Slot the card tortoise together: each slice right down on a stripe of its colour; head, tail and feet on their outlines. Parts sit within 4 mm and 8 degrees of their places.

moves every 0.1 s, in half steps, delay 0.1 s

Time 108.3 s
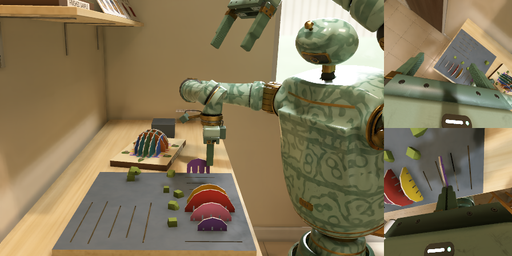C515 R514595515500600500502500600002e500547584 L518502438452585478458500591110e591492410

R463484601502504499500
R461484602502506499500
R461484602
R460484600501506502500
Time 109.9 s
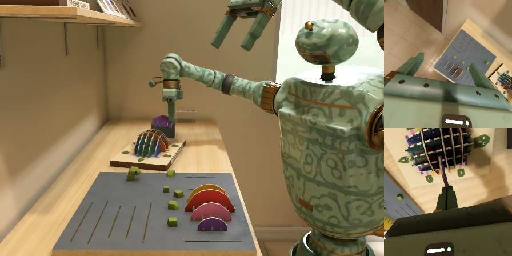C515 R479581602501600500517500599002e542548631 L518502438452585478458500591110e591492410

R466520587503504501500e498500501
R473534567e501502502
R484542536e503504503
R493534516e503504503
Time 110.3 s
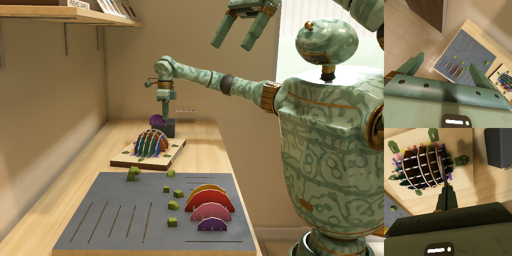C515 R472586618501600500519500598002e542548631 L518502438452585477458500591110e591492410

Re503502503
hold
hold
hold
R502512499499502498500
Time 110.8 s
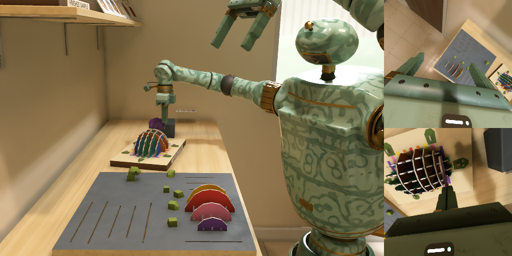C515 R472589619500600501519499598002e542549632 L518502438452585477458500591110e591492410

R503524501
R503532501
R503534501498500501500
R502536499
